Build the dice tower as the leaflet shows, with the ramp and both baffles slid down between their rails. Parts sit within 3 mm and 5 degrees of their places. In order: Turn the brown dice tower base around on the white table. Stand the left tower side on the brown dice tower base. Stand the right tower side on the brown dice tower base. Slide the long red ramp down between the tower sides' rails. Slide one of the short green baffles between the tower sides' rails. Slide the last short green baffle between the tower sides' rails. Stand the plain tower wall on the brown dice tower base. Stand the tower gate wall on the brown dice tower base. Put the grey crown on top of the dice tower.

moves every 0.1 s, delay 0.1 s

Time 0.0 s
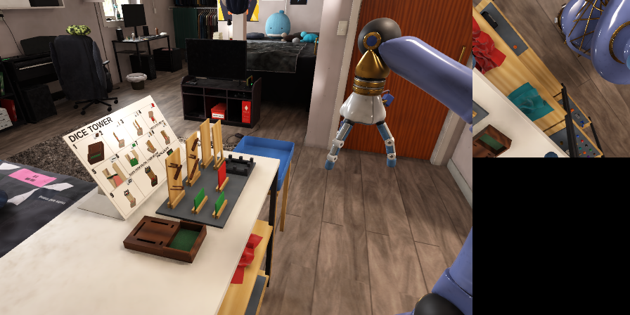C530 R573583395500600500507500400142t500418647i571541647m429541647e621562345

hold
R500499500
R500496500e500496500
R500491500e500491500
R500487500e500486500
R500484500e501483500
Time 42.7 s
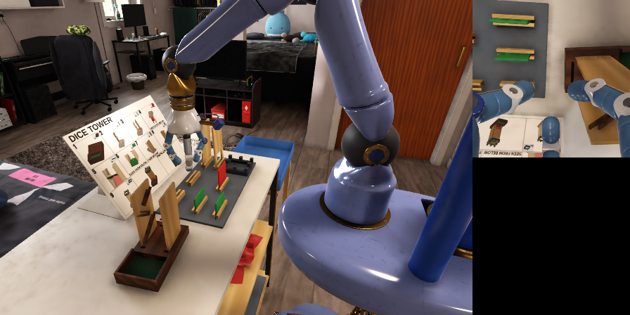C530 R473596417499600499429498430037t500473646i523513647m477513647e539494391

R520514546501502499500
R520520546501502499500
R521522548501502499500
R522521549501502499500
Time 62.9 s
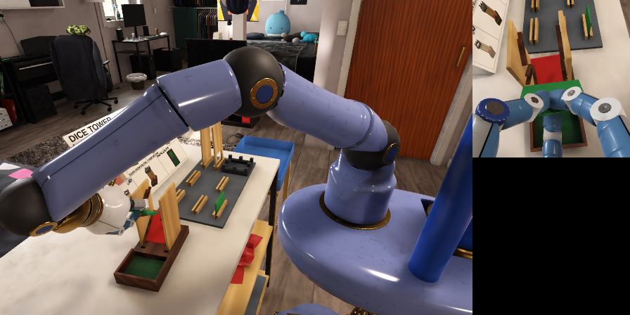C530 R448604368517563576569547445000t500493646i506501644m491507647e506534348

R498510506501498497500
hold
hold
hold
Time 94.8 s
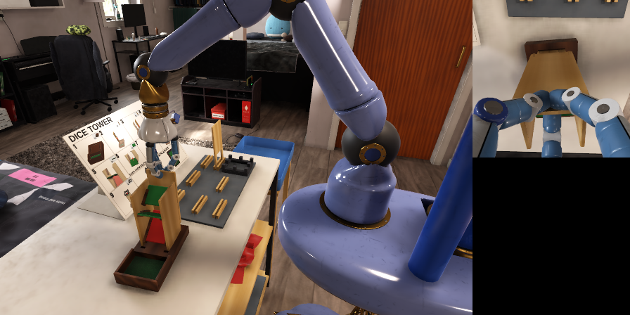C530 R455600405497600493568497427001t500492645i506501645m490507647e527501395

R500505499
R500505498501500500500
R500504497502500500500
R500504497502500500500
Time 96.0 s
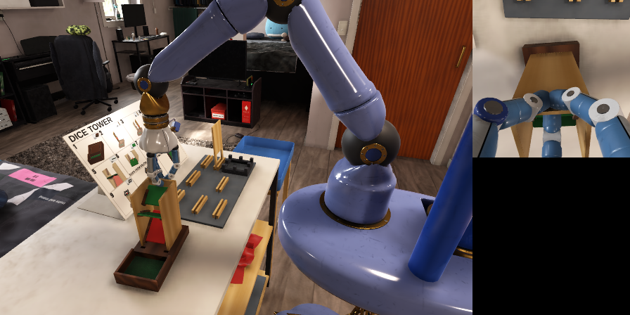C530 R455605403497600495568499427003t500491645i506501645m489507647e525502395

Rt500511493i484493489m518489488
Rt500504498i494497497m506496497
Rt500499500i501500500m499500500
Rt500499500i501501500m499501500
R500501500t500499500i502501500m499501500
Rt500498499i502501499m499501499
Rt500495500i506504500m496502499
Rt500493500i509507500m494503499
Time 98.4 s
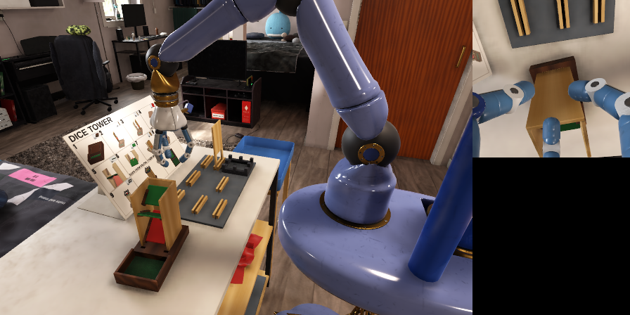C530 R462595421498600496547498412037t500474646i523513646m477514646e532498398

R519492550501527498500
R519492550501527498500
R517494549501528499500
R516496548500528499500e496506511
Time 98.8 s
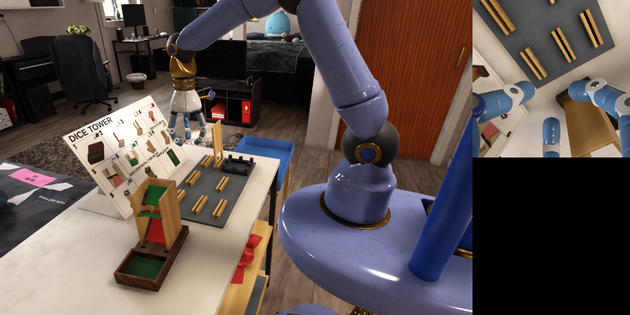C530 R470592443498600497507497400037t500474646i523513646m477514646e534499404

R515498548501527498500
R514498548501528498500
R515497549501528499500
R516496551501527499500
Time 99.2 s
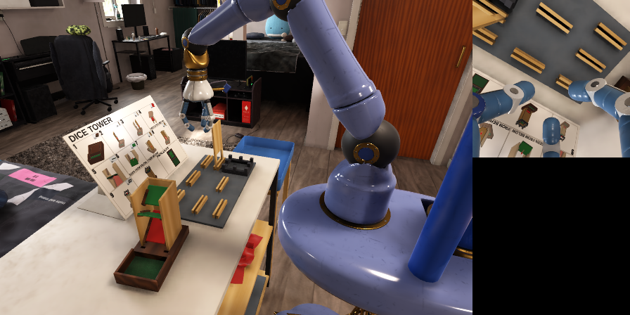C530 R476591464499600498466498406037t500474646i523513646m477514646e531503410

R516496551501526499500
R516497550501524499500
R515497546501521499500
R513498540502516499500
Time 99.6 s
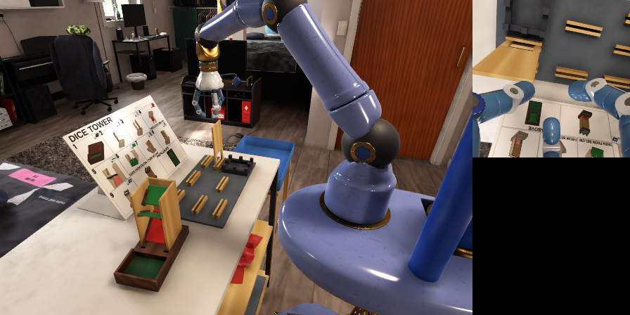C530 R484589485500600498434499425037t500474646i523513646m477514646e529510421

R509501530502511500500
R506502519501507500500
R503502509
R501501503
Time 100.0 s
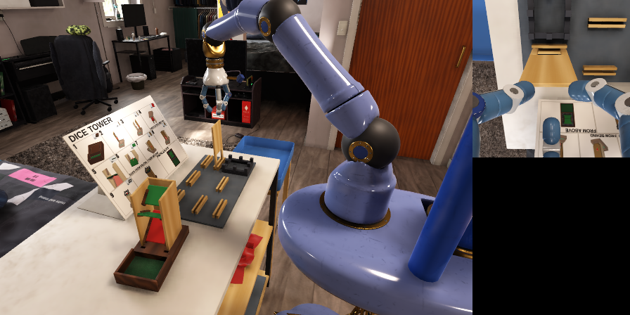C530 R487590495501600499426500433037t500474646i523513646m477514646e528515427

hold
hold
hold
R499504500
R498509500500500499500
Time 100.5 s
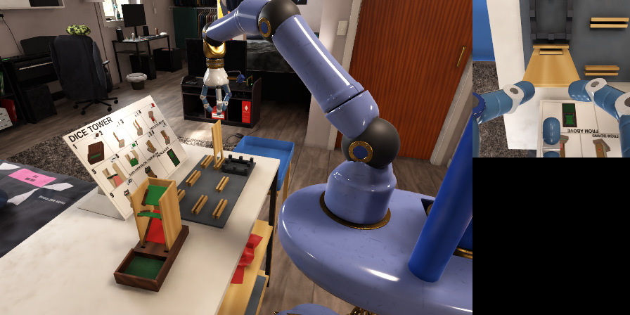C530 R486590495501600500426500433037t500474646i523513646m477514646e528515427

R497517500499500498500
R497523501
R498526501500500499500
R499524500500500499500t500502500i499499500m502499500
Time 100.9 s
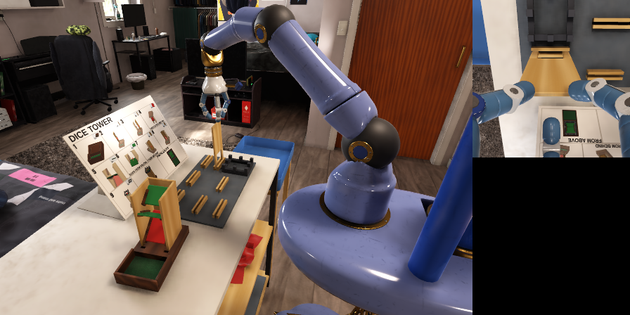C530 R485599495503600499426501433037t500474646i523513646m477514646e525519429

R499518499t500504500i497498500m504498500
R500512500t500504500
R501506500t500503500i497498500m503498500
Rt500502499i497499499m503498499
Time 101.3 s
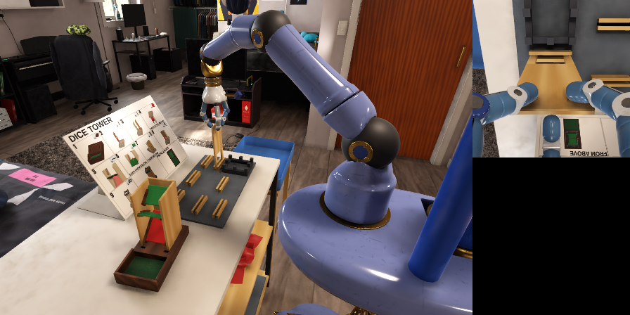C530 R485605495504600498426502433030t500478646i520512646m480512646e524521430

Rt500507497i491495496m509494496
Rt500503501i497498501m503498501
hold
Rt500501502i500500502m500500502
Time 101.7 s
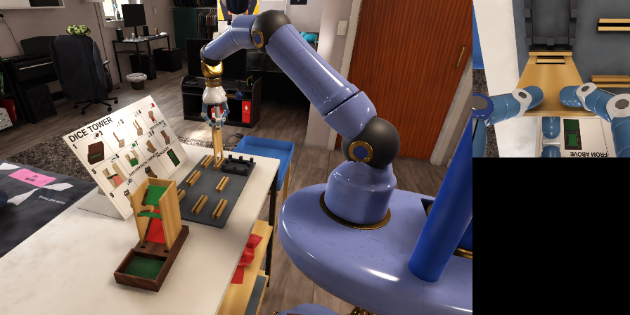C530 R485605495504600499426502433021t500482646i516509646m484509646e524521430

Rt500505500i497498500m504498500
Rt500506500i496498500m505497500
Rt500505500i496498500
Rt500505500i496498500m504497500
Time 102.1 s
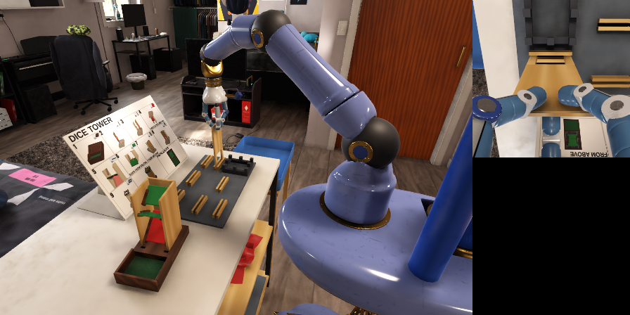C530 R485605495504600499426502433012t500487647i513508647m488507647e524521430

Rt500506500i496498500m501500500
Rt500506499i496498500
Rt500507499i496497500
Ri495497500m501499499
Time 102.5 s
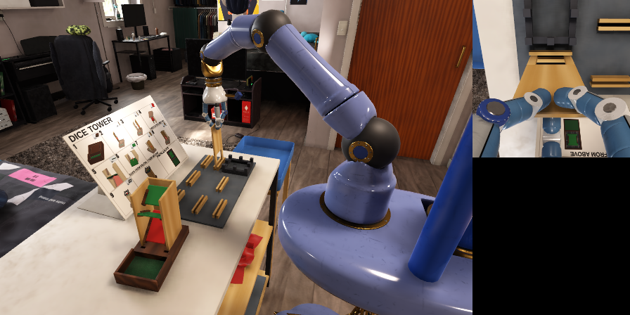C530 R485605495504600499426502433006t500492647i509505647m487508648e524521430

Ri495497500
Rt500505497i495497497m507495496
R500499500t500511493i487493491m516490491
R500495500t500518489i480488484m523486485
R500489500t500519488i479487483m525485483
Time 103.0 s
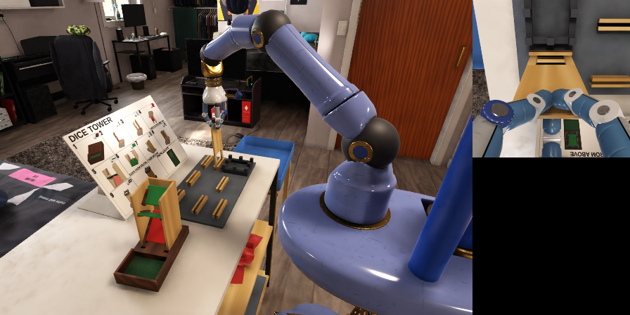C530 R485605495504600498426502433002t500494647i506504646m488508647e524520430

R500484499m524485483
R498481497e499495494
R495481489
R492482480
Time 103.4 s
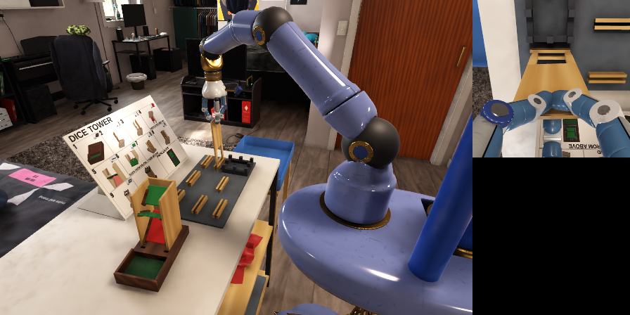C530 R485598494503600499426502433001t500495646i506503646m489508647e524517427

R488480468
R484477460500501500500
R482475453500506500500
R482474451500511499500
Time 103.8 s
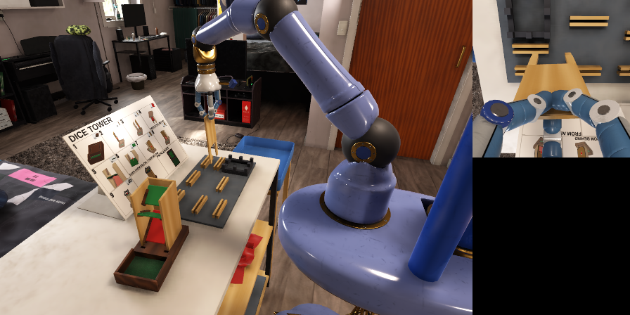C530 R479589479503600499425502434001t500495646i506503646m489508647e526509415

R482474450501515499500
R481474449501518500500
R481474449501521500500
R482474450501522500500
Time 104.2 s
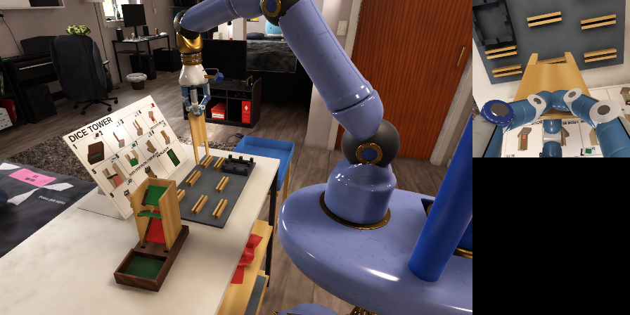C530 R471578457503600500411503454001t500495646i506503646m489508647e528502402

R483474449501523500500
R484475449501524500500
R484475449501525501500
R484475448501526501500e502497475
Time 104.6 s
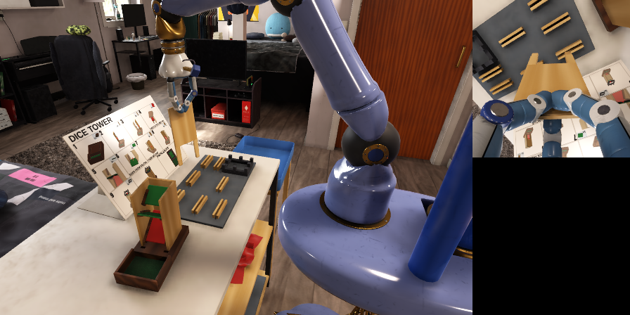C530 R463567435503600502401503488001t500495646i506503646m489508647e531498391

R485476448501526501500
R485477447502525501500
R486479447502525501500
R487482446501524501500
